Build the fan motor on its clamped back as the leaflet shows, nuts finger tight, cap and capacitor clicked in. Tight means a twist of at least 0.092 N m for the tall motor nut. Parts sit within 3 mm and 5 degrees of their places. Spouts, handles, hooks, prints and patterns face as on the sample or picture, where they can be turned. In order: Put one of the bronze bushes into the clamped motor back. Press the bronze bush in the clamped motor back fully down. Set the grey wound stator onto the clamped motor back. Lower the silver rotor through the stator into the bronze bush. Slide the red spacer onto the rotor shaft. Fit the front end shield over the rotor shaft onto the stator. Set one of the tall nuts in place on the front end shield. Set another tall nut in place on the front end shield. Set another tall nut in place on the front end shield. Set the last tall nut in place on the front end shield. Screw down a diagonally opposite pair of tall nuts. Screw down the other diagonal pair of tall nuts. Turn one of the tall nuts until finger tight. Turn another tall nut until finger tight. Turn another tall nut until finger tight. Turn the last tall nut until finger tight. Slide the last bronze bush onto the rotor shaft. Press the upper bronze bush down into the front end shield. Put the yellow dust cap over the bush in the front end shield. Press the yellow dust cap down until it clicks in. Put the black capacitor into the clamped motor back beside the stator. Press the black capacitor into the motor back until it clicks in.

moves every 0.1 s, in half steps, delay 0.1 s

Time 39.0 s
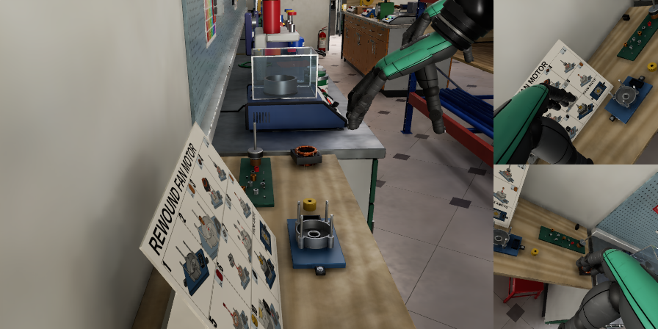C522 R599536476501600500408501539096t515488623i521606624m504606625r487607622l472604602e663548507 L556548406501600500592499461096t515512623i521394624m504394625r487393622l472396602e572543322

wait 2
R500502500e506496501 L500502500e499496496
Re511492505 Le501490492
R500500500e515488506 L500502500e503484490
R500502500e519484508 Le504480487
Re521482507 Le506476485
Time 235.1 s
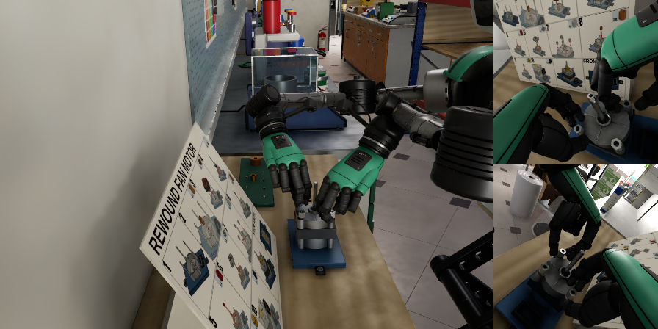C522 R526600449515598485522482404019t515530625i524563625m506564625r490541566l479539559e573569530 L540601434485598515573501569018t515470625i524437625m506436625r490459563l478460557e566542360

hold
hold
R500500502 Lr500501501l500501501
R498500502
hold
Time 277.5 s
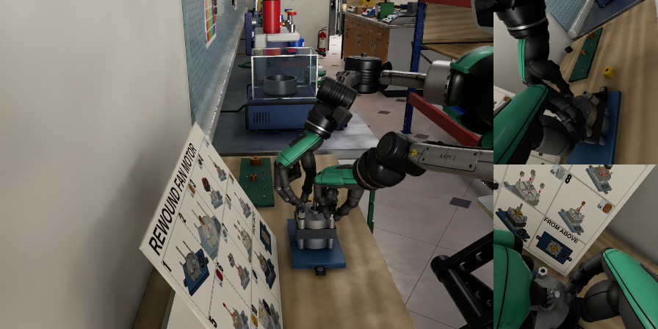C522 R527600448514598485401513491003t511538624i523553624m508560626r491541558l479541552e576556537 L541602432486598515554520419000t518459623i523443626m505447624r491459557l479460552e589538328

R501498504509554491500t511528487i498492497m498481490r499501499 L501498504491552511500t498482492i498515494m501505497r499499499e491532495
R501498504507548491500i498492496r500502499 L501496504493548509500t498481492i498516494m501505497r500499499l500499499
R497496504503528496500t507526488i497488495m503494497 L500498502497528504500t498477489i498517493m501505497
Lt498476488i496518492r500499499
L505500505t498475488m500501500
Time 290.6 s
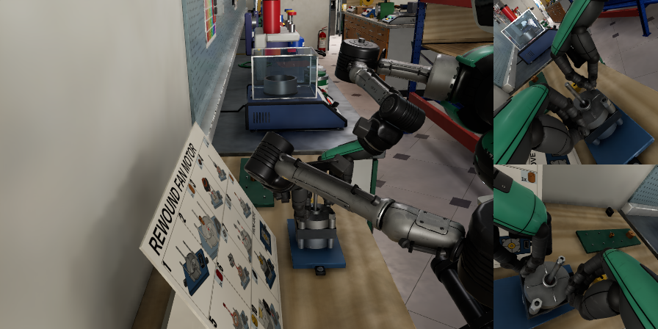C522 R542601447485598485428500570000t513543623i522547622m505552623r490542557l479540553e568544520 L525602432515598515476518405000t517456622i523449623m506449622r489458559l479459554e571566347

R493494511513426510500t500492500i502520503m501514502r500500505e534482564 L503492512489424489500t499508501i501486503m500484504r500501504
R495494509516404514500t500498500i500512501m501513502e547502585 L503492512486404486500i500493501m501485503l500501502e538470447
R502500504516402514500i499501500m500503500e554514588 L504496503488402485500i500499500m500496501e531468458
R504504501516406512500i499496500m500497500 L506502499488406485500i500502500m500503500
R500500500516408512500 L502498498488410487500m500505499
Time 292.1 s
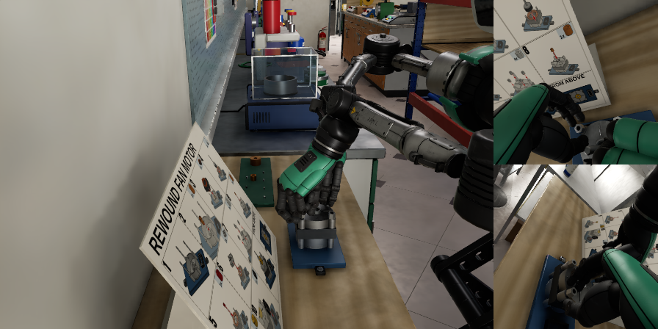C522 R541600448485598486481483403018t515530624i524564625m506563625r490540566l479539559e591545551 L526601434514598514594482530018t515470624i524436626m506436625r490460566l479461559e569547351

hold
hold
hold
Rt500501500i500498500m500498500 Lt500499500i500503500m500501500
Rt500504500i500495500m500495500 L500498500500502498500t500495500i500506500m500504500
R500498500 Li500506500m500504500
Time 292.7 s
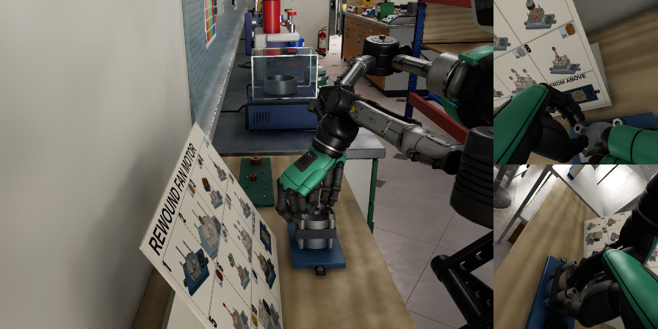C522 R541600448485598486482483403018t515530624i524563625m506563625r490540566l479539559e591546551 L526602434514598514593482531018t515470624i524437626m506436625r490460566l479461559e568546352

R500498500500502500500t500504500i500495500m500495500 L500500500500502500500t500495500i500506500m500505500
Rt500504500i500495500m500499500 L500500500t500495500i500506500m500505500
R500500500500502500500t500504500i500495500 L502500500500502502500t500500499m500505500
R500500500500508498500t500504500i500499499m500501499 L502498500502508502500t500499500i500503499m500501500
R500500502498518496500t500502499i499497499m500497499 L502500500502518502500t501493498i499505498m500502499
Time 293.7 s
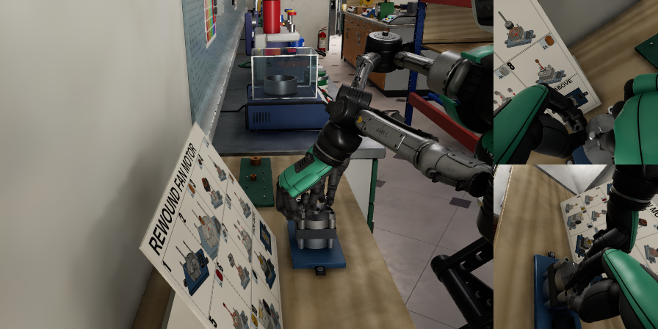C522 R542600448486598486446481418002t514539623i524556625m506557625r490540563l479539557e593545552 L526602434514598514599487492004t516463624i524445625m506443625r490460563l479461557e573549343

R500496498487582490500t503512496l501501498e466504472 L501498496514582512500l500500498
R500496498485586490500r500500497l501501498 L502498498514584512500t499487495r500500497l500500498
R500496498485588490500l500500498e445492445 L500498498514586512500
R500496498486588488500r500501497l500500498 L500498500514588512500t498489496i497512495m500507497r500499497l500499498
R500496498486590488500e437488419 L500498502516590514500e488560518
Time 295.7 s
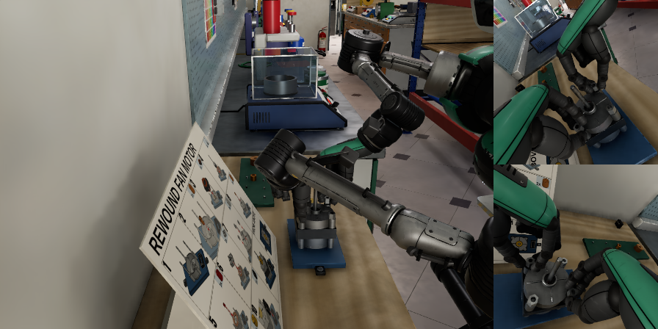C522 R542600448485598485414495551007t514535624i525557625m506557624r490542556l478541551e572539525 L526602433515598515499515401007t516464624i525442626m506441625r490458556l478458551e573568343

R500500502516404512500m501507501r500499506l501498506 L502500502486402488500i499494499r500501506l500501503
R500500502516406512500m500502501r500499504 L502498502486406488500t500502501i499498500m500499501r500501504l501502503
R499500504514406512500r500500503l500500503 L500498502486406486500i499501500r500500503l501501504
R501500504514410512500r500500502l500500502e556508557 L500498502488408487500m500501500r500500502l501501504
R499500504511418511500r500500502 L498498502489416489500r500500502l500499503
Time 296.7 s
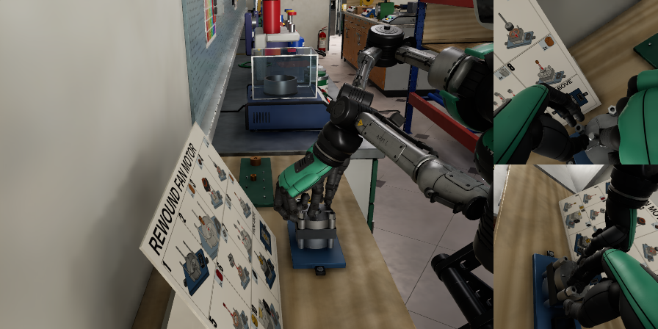C522 R542600449485598486454481413017t515530624i524563625m505561625r490540565l479539559e593540552 L526601434514598514599485502018t515470625i523436625m506436625r490460565l478461559e571556345

R500500498507460505500 L498500500493460493500
R500498500502482502500
hold
hold
L502500498500500500500
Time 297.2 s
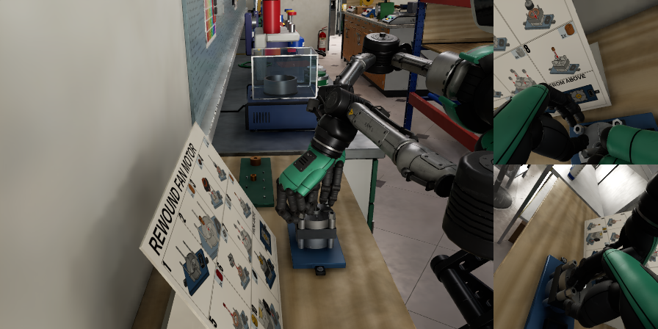C522 R541600448485598486482484403018t515530624i524563625m506563625r490540566l479539559e591544551 L526602434515598514593482531018t515470625i523436625m506436625r490460566l478461559e567554352

L500500500
Rt500504500i500495500m500496500 Lt500494499i500504500m500504500
hold
Rt500504500i500494500m500495500 L500498500500502500500i500504500m500504500
R500500500500502500500t500504500i500494500m500495500 Lt499496500i500504500m500505500
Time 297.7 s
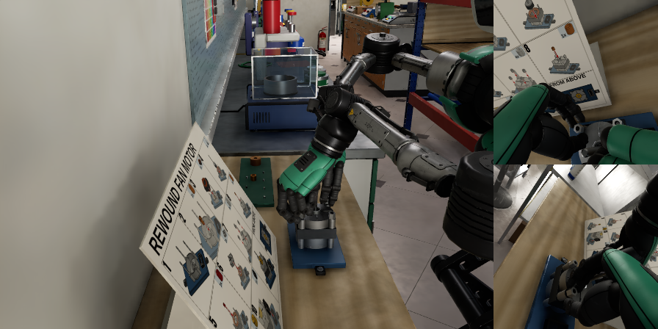C522 R541600448486598486482484403015t515532624i524561626m506562625r490540566l479539559e591544551 L526602434515598514593482531014t516467624i523438625m506438625r490460566l478461559e567554352

Rt500504500i500499500m499500500 Lt500502500i500504500
Rt500504500m500501500 Li500505500m500502500
R500500502500504500500t500504500 L502500500500504502500i500503500m500499500
R500500502498512500500t501503499i499494499m500496499 L502500500502512502500t500493499i500502499m500503499
R500498500496524497500t501508497i498490497m500493498r500501498l500500498 L502500500504524503500t501487497i499504498m500505498r500500497l501499498
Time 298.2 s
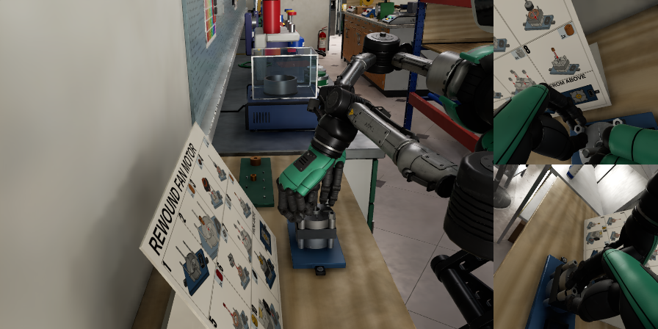C522 R541600449486598486480484403007t515537624i524559626m506560625r490540566l479539559e591544551 L526601434514598514594482529009t515467624i524444626m506442626r490460566l478461559e567554352

R500498500493542495500t502513495i498487496m499490497r500500497e509492507 L502500498507542507500
R502500500491558493500m500493497l501500497 L502500498509558509500m500506497r500500497l501499497e526510454
R502500500491566491500t501513495m500493497r500500497 L502500498509564509500t500489496i499505498m500507497r500500497l501500497
R500498498489572489500r500500497l501501497 L502498498509572511500t499487496i499506498r500500497
R502498498487578490500 L502500498511578511500t499486495i498507497m499508496r500500497l500500498
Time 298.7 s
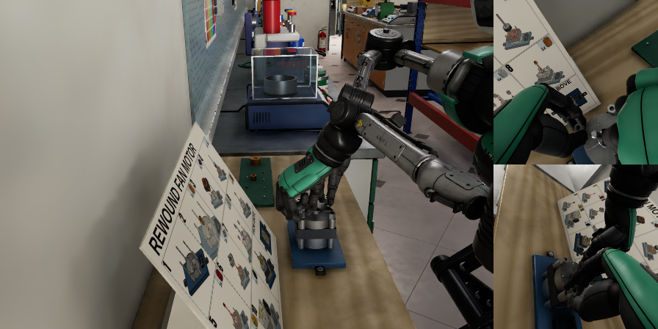C522 R542600448486598487442481421002t515539624i525555626m506557625r490540563l479539557e593542552 L526602434514598514598487488005t517463624i524444625m506442625r490460562l479460556e573556342

R500498498485582490500r500500497l500500498 L502500500514582512500t499487495r500500497l500500498
R500498498485588490500l500500498 L502500500514586512500i498508497l500500498
R500496498486592488500t502513495r500501497l500500498 L500498500514590512500r500499498l500499498
R500496498486594488500e436488423 L500498500516594514500t498490496i498510496m501506497r500499498l500499498e495526509
R500498498484596488500t503514495l500501498 L502498502516596514500
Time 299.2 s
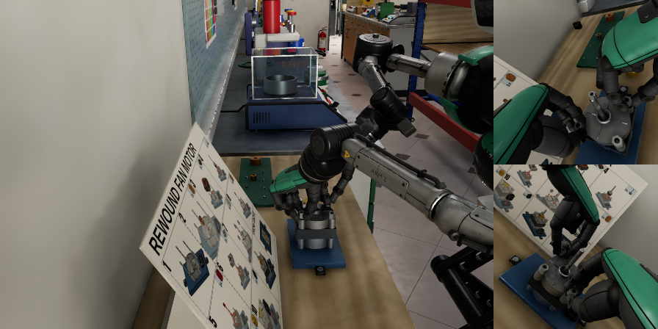C522 R542600448486598485404483478002t514539624i525555625m506556625r490540559l479540554e582544543 L526602433515598514569500427002t517461623i524442625m505444625r490460559l479460553e578563336

R500498498484600486500e442496411 L502498502514600514500
R500498500484604484500t503515495r499501499e452492407 L500498502516606516500t498490496m500503499r499499499l500499499
R502496500488584487500e470478425 L502496502514586512500
R502496500495542495500 L504496501507544507500
R502496500498512498500m500496498r500502499l500501499 Lr500498499
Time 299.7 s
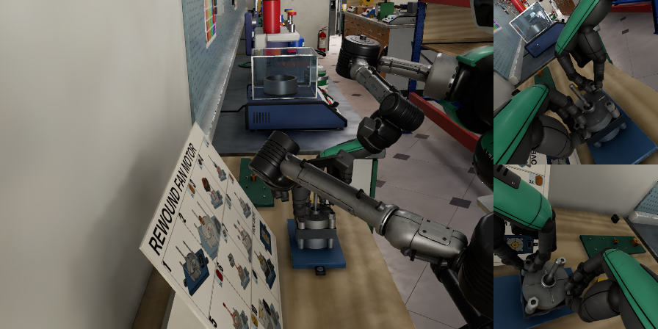C522 R541601448485598485426499568002t515538624i525554625m506555624r490541557l479541551e569542521 L525602433515598515479518404001t516461623i524443625m506446624r490459556l478459551e571570348

Rt503514495i498494498m500496499
Rt502512496m500497499
Rt502511496i498495498m500498499
Rt502508497i498496498m500498499 Lt499492498i499506498m500503499
Rt501503499i499498499m500499499 L504496501500498500500t500497499i500502499m500501499
R502498502500496500500t500499500i501500500m500500501 L504496501500496500500t500501500i500499500m500499500
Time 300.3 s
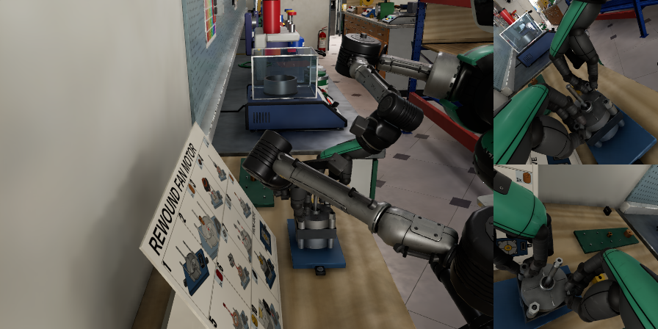C522 R542600448485598485430500571003t515538624i524555626m506556624r490543556l478542550e569541520 L525602433515598515474519405001t516461623i524443625m506445624r490457556l478458551e570570349

R502498502502486502500t500499500i500501500m500501500 L504498499498486498500t500501500i500498500m500498500
R502498502505470505500t500498500i500502500m500502500 L504500499495470495500t500501500i500498500m500498500
R502500500509438509500t500498500i500502500m500503500 L504500499489436491500t500501500i500497500m500498500
R502500500514410512500t500495500i500507500m500507501r500499501l500499501e541490571 L504500499484408486500t500503500i500496500m500496500
R502498502516400514500t500495500i499507500m500508501r500499502l500499503 L504500499484398486500t500503499
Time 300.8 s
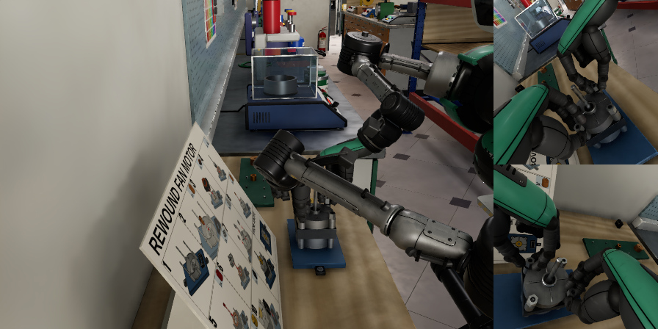C522 R541600448486598485414495551008t515535624i525557626m506558624r490543556l478542550e572540526 L526602433515598515499515401007t515464624i524441625m506443625r490457556l478458551e573569344

R502498504516404514500t500497500r500498506l501497504 L502498500486400488500t500502499i500499500
R501502504516406512500i499502500m500501500r500499504l501498506 L502502500488404487500t500500499
R498500502514406512500r500497504l500499503e561510569 L500500502488406487500t500499500m500501499
R498502502514410512500r500499505l500500502 L498498502486410488500
R500500502511418511500l500500502e542490533 L498498502488418487500t500501501i500499500m500499500r500502502l500501502e482490516
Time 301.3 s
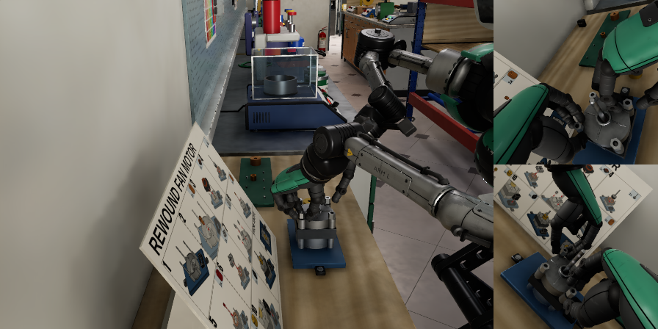C522 R542600448486598487405483472019t515531624i524564626m506565625r490541561l479539556e587541546 L526602433515598515572499431012t515466623i524438625m505439625r490457556l478458551e578560336

R498496502509424509500l501499502 L498494502489424489500t500502501m500498501r500502504l500501504e472476536
R500498502509430509500l501500502 L502498502489430491500t500502501l500501503
R498500502509438509500r500500501l501500502 L500502500489436491500t500502501m501498501
R496496499509440509500 L498498500491440491500r500499504l500500502
R498498496509442507500l500500501e484530498 L498500500491442491500r500500504
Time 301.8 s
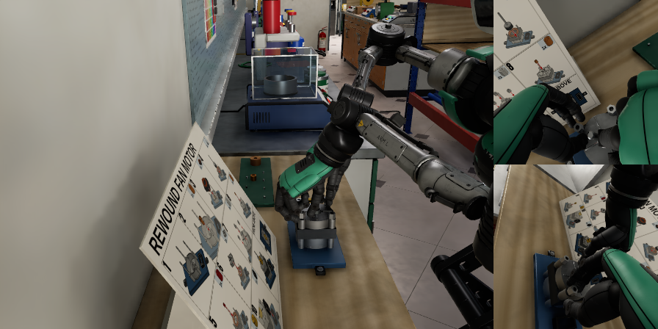C522 R542600449485598486454481413017t515531624i524564626m506562625r490540566l479539559e594538551 L526602434514598515599486502015t515468624i524437625m506438625r490459559l478460554e571556345

R499498496504458503500 L500498502493460493500t500501500r500500504
R500500500502480502500 L502498502496482497500l500500502
R502500502 Lr500500502
hold
L500500500l501500501
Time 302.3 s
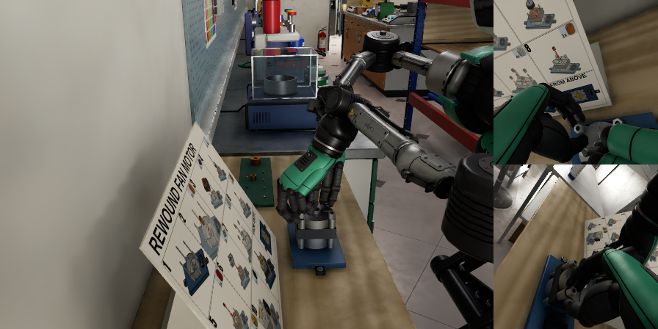C522 R541600449485598486483484403018t515531624i524564626m506563625r490540566l479539560e591543551 L526602434514598514593482532017t515470624i524437625m506437625r490459564l478460557e567555352

Lr500501501l501501502
Rt500504500i500495500m500496500 Lt500496500i500503500m500504500
R500498498t500505500i500494500m500495500 L500498500500502500500t500495500m500505500
R501498496500502500500i500494500m500495500 Li500504500m500505500
Rt500504500i500493499m500495500 L500498500t500495500i499504500m500505500
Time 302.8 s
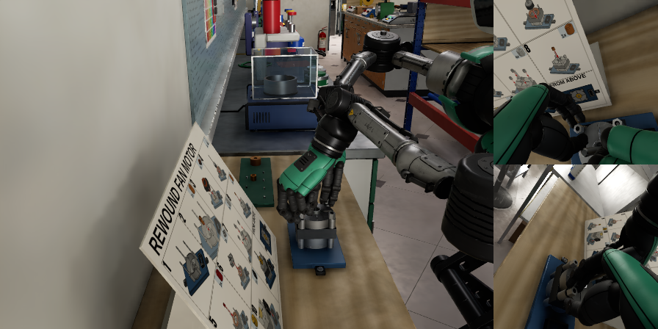C522 R541600449485598486482484403014t515532624i524562626m506562625r490540566l479539560e591543551 L526602434514598514593482531014t515468624i524439625m506439625r490460566l478460559e567555352

Rt500504500i500493499m500497500 L500498502502502500500t500495500m500506500
R500500502500502500500t501500500i500494500m500501500 Lt500501500i500504501m500501500
R500500502500504500500t500502499i499499499m500498499 L502500500500504500500i500504501
R500500502498510498500t501507498i498498499m500495498r500500498l500501499 L502500500500510502500i500505500
R500500502496522497500t501510497i498497498m500493498r500500497l501500497 L502500500502520504500t500495499i499502499m500504499e510498483
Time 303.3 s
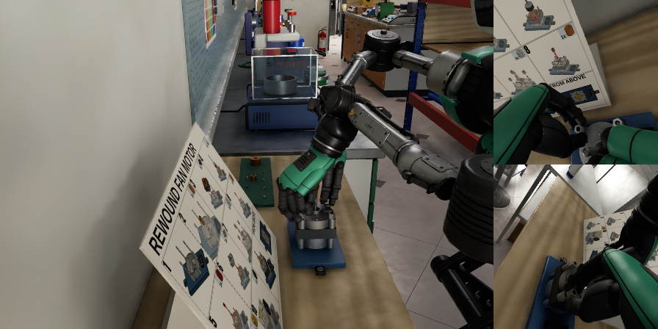C522 R541600448485598486480484403006t515535625i525554626m506559626r490540566l479539560e591543551 L526601434515598514594482529008t515466625i524444626m507442626r490460566l479461559e567555352

R500500500493540495500i499495498e511486507 L502500500507540505500t501490498i499504498m499506498r500500499l500500499
R502500500493554493500i499493498r500500497l501500497e507502507 L502498500509556509500t501486496i499505497m499508497r500500497l501500497
R502500500491562491500r500500497l501500497 L502500500509562509500t501486495i499507497m499509496
R502500498489570489500t501509497m499493497e492522499 L502500500509568511500t500486495r500500497e532514452
R502500498487578490500t502511496i498493497r500500497l500500498 L502498500511576511500r500500497l501500498
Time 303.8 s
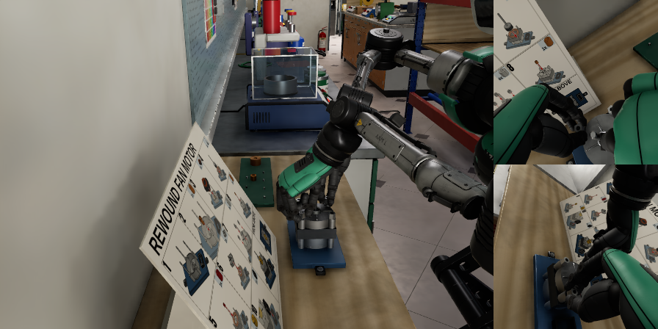C522 R542600448486598486445481419003t514538624i524555626m507557626r490540562l479539556e593542552 L526601434514598514599487490004t516463624i524445625m506443626r490460564l479461557e572557343

R502498498487582490500t502512496m499492496r500500497l500500498 L502498500513580510500l500500498
R502498498487586490500l500500498 L502500498514586512500t500488496i498507497r500500497l500500498
R500498498486590488500r500501498l500501498e442488443 L502500500514590514500i497508497r500500497l500500498
R500498498484594488500m500494497 L502498502514592514500
R502498498486596488500 L502498502514596514500r500499497l500499498
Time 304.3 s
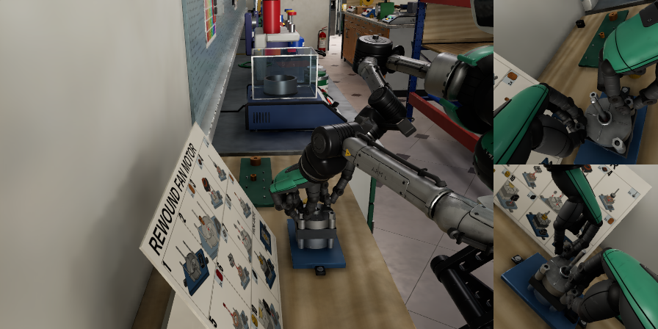C522 R542601448486598485405483474002t514538624i524554625m506556625r491539559l479539553e583545544 L526602433515598514571500430002t516462624i525444626m505445626r490460560l479460554e578562335

R502498498486598486500t503513496r499501499l500501499e440498409 L502498502516600514500e472550546
R502498498484604484500e448498408 L502498502516606514500t498489496m501503498l500499498
R502498500486592488500e465482418 L502498502514592512500i498511496m501502499r500499499l500499499
R504496499495552493500r500501499l500501499 L502498502509552507500
R504496499 L504498501
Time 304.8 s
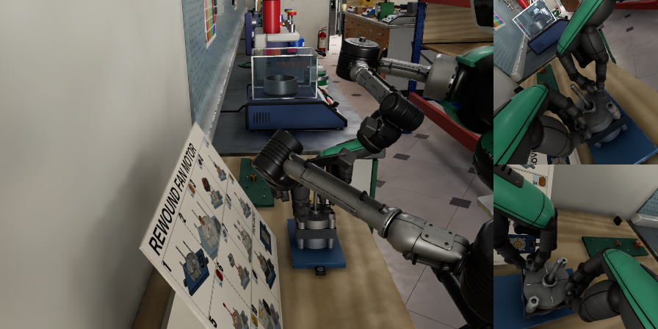C522 R541601448485598484425499566002t514537624i524554625m506555624r490541557l478541551e569543522 L525602433515598515482518403001t516462624i524443626m506447624r490459557l478459551e571571348

Lt498489496r499498499
Rr500502499 L504498501498502500500
hold
hold
hold
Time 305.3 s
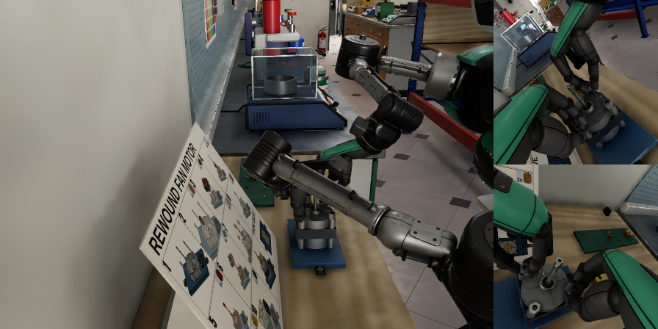C522 R541600448485598486430500571002t515538624i524554625m506556625r490543556l478542550e569542520 L525602433515598516474519405001t516462624i525445626m506447625r490457556l478459551e570571350

hold
R504496499
R506494499
hold
Rt501512496i498491497
hold
Rt501511496
Rt500505498i498496498m500497499 Lt499495498i498504498m500501499
Rt500499500i500501500m500501500 Lt500501500i500499500m500499500
R504496499500490502500i500502500 L504498499498490498500
R504498499502478504500t500498500i500502500m500501500 L504498499496478497500t500502500i500499500m500498500
R502498502507452507500t500498500i499502500m500502500 L504500499493450493500t500502500i500498500m500498500
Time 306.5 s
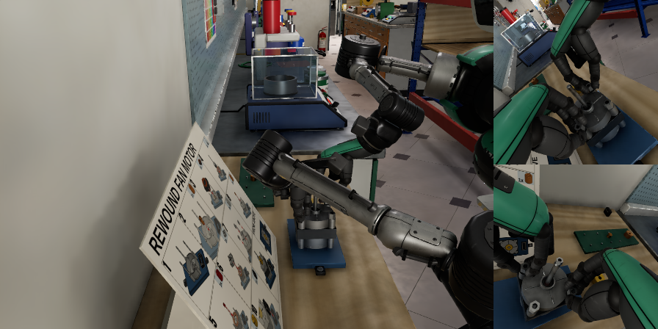C522 R542600447485598486429500571004t515538624i525556626m506558626r490543556l478542550e569542520 L525602433515598515475519405003t516463624i525443626m506446625r490457556l478459551e571571349

R502498502513418510500t500496500i499502499m500503499e535490570 L504500499488418487500t500503500i500497500m500496500
R502498502516402514500t500494500i500507499m500507499r500499502l500499501 L506498499486400486500t500506500i500492499m500491500r500501502l500501503
R502500502516402514500i499506499m500506499r500498506l501498505e558498589 L504498499486400486500i499494499m500491500r500502506
R500498502514406514500m501504500r500498504l500498504 L502496500486404488500t500503500i499496500m500492500r500501504l501503504
R500500502514406512500i499501500m501500501r500498507l501499506 L500498502486406488500i499500500m500499500r500501503l501501504
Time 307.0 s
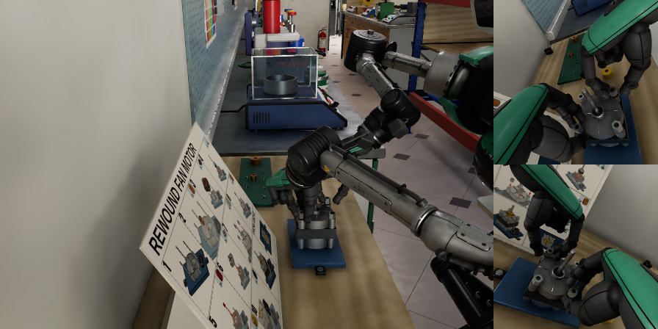C522 R542600447486598486402488514015t515533624i525562625m506563625r490543556l478541551e579540537 L526602433515598515538508408014t515468624i525438625m506439625r490458557l478459553e578567337

R501502504514408512500i500499501m500498501l500499504 L500500502486408486500r500502503
R497500504511416511500i500499500r500499505l501500504e548498544 L498498502488414487500i500501500r500502504l500500503
R497500504511424509500i500499500l500500502 L498498502489422489500
R498500502511428509500e521474509 L500498502489426489500m500501500r500500502l500500502e469478538
R498500502509434509500l500500501 L500500500491432489500
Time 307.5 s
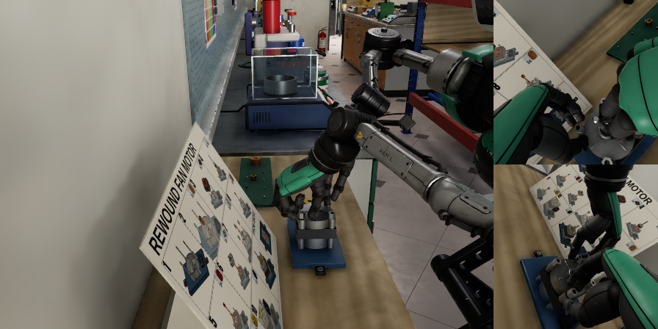C522 R542600448486598487430481431018t515531624i524563625m506564625r490540565l479539559e592541551 L526601434514598515595490472018t515470624i524437625m506436625r490461564l478461558e575560340

R498498498509438509500m501501500 L498500500491438491500r500499501
R498498496509440507500m501502500e486528498 L498500500491440491500r500499501
R498500498507450505500 L500500502491452493500
R500500502502472504500 L500498502495474495500
hold
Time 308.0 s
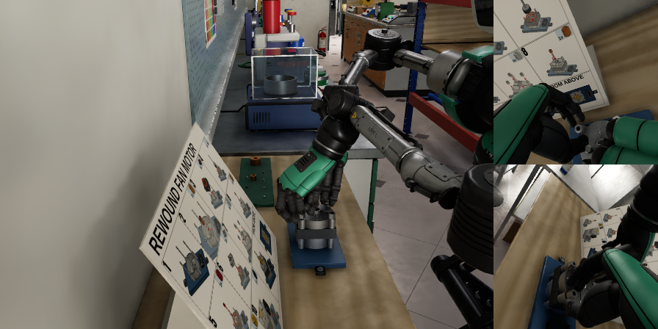C522 R542600448486598486478483404018t515531624i524564625m507564625r490540566l479539560e591543551 L526602434514598514594483528018t515470624i524437625m506437625r490460566l478461559e568557352

hold
Rm500499500
hold
hold
R498502500
R498502500
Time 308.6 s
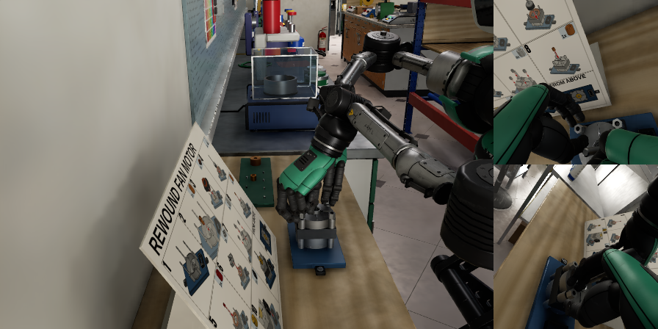C522 R542600448485598486482483403018t515531624i524564625m507563625r490540566l479539560e591543551 L526601434515598514593482531018t515470624i524437625m506437625r490460566l478461559e567557353

hold
hold
Rt500504500i500495500m500495500 Lt500496500i500505500m500504500
L500500500500502500500
R502500500500502500500i500495500m500495500 Li500505500m500504500
Rt500503500i500495500m500499500 Lt500497500i500505500m500504500
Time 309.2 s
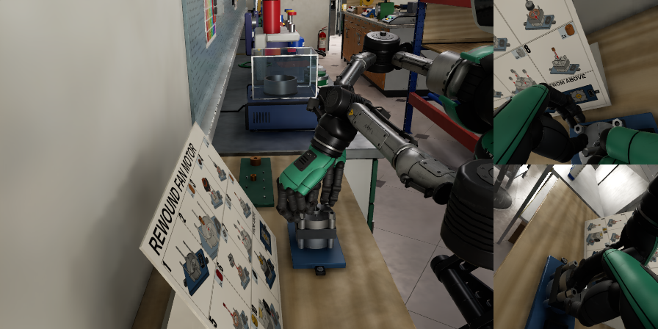C522 R541600448485598486482483403012t515533624i524560625m507560625r490540566l479539560e591544551 L526601434515598514593482531013t515468624i524440626m506439625r490460566l478461559e567557353

Rt500503501i500495500 Lt500497500i500505500m500504500
R500500502500502500500t500503501i500495500 L502498500500502502500t500497500i500506500m500505500
R500500502500510498500t501500500i500494500 L502498500500510502500t500501500m500501500
R500500500498518496500t500504499i499497499m500497499 L502500500502518504500t500495498i499502498m500503498
R500500500495538495500t501508497i498496498m499494498r500501498l500500498e509490505 L502500500507538505500t500490497i498503498m500505497r500500497l501500497
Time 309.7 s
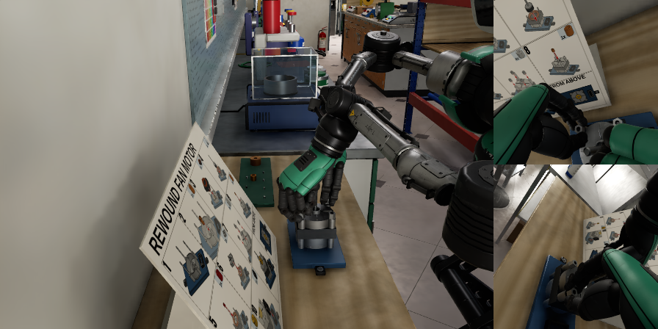C522 R541600448485598486478483404007t515536625i524555626m507560626r490540566l479539560e591543551 L526601434514598514595482527006t515466624i525446626m506442626r490460566l478461559e567557352

R502500500493556493500t501510496i498496497m499494497r500500497l501500497 L502500500509556507500t501487496i498504498m500506497e525506457
R502498500491562493500e505502505 L502500500509562509500i499506498r500500497
R502498498489568491500t501509497i499493498m500495498r500500497l501501497 L502498498509568511500m500507497r500500497l501499498e534508451
R500500500487578490500t502510497i499493498m500494498r500500497 L502500498511576511500t500488496i499507497l501499498
R500496498487582490500t502510497i498492497l500500498 L502500498514582512500r500500497l500499498
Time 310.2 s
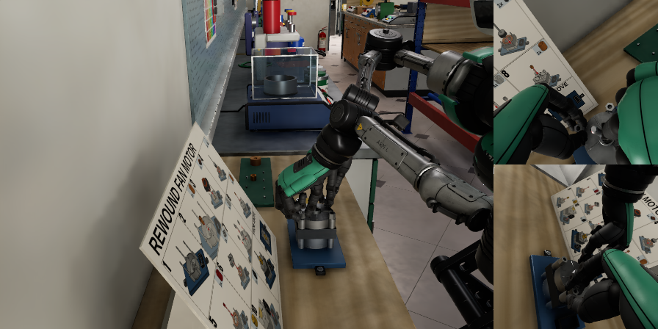C522 R542601448486598487435481426003t515539623i524555625m506558625r490540563l479539556e592542551 L526601434514598514597489479003t516463624i524446625m506444624r490460562l479460556e573559341

R500498498485588490500i498493497m500493497r500500497l500500498 L502500498514586512500r500500497l500500498
R500498498484594488500t502511497i498492497l500500498 L502500498514592512500
R500496498484596488500r500501497l500501498e436486425 L500500500516596514500t500490497i497508497r500499497l500499498
R500496498484596488500 L500500500516596514500
R502498498486598486500e442492409 L500500500516598514500
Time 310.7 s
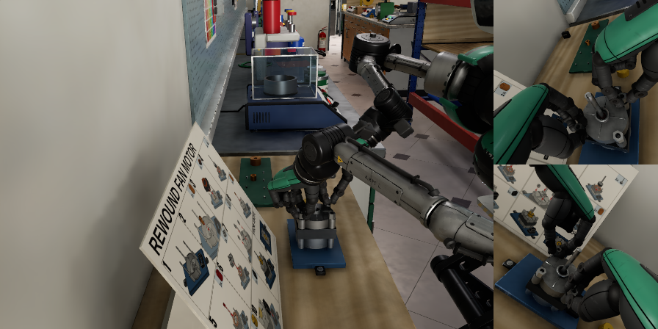C522 R542601448486598485401486500002t515538624i524554625m506557625r491540559l479540553e580543539 L526602433515598514551505414002t516462623i525445625m506444625r490460558l479460553e578566336

R500498500484604484500t502513495i498494497r499501498l500501498 L500500500516604516500r500499499l500499498
R502498500486592488500e462500424 L500500500514592514500
R502498500493552493500 L500498502509552509500
Rt502511497i498494498m500496499r500502499 L502498502r499499499
Rt502509497i498495498 Lt499493497e500492500
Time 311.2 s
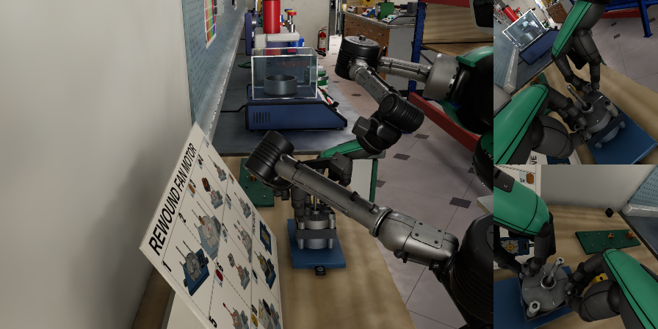C522 R541601447485598485429500571002t515538624i524554625m506557624r490542556l478542551e569543520 L525602433515598516475519405002t516462623i524445626m506444625r490458556l478458551e570572349

Rt502508497m500496499 L502498500498500500500t499495498i499506498m499504498r499498499
Ri498494498 Lt499494498i499506498
Rt502510496i498493497 L502498500500500500500t500493498m500505498r500499500
Rt501512496i498492497m500495498
Li498506498
